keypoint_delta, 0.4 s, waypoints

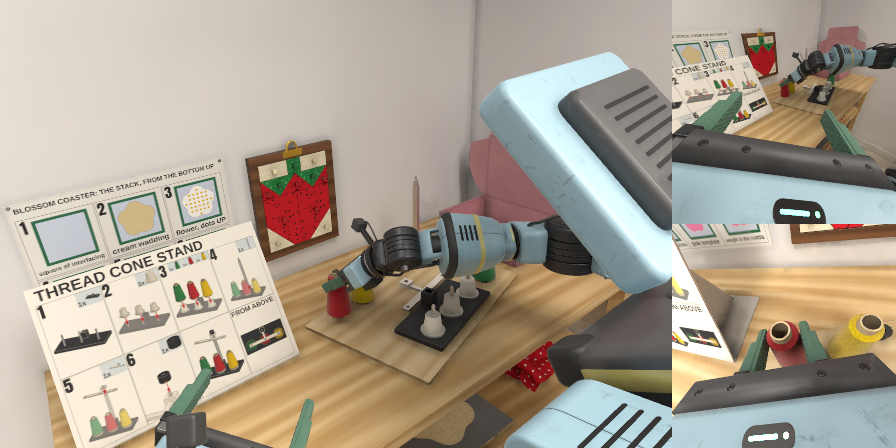R -43 522 875, -68 57 47, 57 0 82, 42. L -119 368 380, 17 7 98, 95 27 -18, 110. Base. Camera 633, -3 40 92, 100 8 0

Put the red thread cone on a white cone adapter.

R636434479506500507495500492 L501500500 B500500500
